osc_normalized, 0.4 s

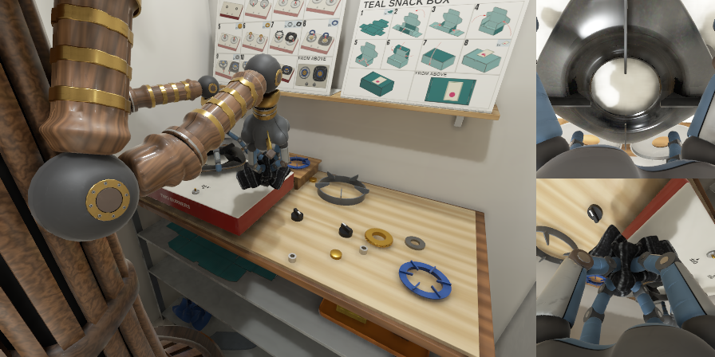R 348 -379 1026, 36 2 -93, 49 85 21, 18, tips 0 -20 175, 18 2 175, -5 18 176, -22 -3 177. L 623 -127 916, -1 0 -100, -37 93 1, 195, tips 0 137 159, 138 0 162, 0 -137 162, -138 0 162. Base. Camera -374 -473 1362, 88 11 -47, 12 -99 -1

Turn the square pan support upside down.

[0.000, 0.000, 0.000, 0.000, 0.000, 0.000, 0.96, 0.000, 0.000, 0.000, 0.000, 0.000, 0.000, 0.000, 0.000, 0.000, 0.000, 0.000, 0.000, 0.003, 0.002, -0.020, 0.000, 0.000, 0.000, -1.00, 0.000, -0.084, 0.072, -0.092, 0.000, 0.056, 0.000, 0.096, 0.059, 0.093, 0.000, 0.057, 0.000, 0.000, 0.000]
